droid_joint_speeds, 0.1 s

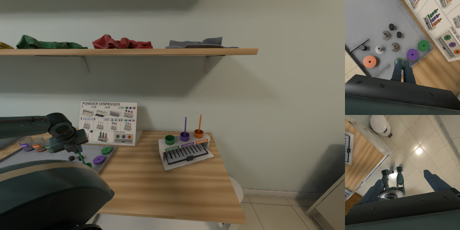R joints 155 38 -125 81 -44 109 -145, 404 -255 497, 0 0 -100, 0 -100 0, 110. L joints 58 129 -82 116 75 -54 -110, 194 651 160, 15 40 -90, 94 -33 1, 7. Torso joints 414. Base. Head 34 27. Camera 105 52 552, 74 50 -45, 56 -83 0

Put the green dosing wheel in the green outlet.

[0.00, 0.00, 0.00, 0.00, 0.00, 0.00, 0.00, 0.00, -0.05, -0.25, 0.34, -0.04, 0.17, -0.14, -0.20, 0.95, 0.000, 0.000, 0.000, 0.00, 0.00, 0.00]
